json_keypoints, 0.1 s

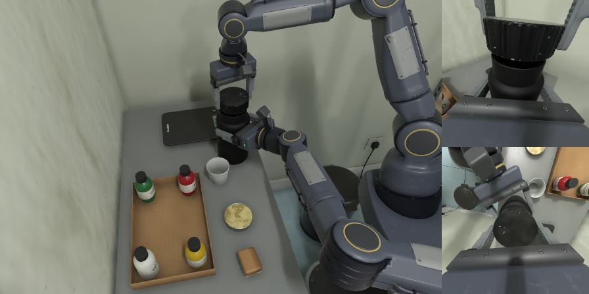R 480 -420 229, 0 0 -100, 97 24 0, 86. L 482 -422 133, 54 -80 -26, -83 -56 0, 95. Camera 616 251 771, -10 -67 -73, -98 17 -3
{"right": {"points": [479.9, -419.2, 348.6, 428.2, -432.6, 228.8, 530.9, -406.6, 228.4]}, "left": {"points": [416.8, -325.9, 164.9, 434.2, -454.1, 133.5, 529.5, -389.4, 133.4]}}

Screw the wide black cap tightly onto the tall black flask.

{"right": {"points": [479.7, -419.0, 344.5, 433.2, -432.6, 224.7, 525.4, -405.9, 224.3]}, "left": {"points": [416.2, -325.7, 164.8, 438.0, -451.1, 133.3, 525.0, -391.7, 133.3]}}
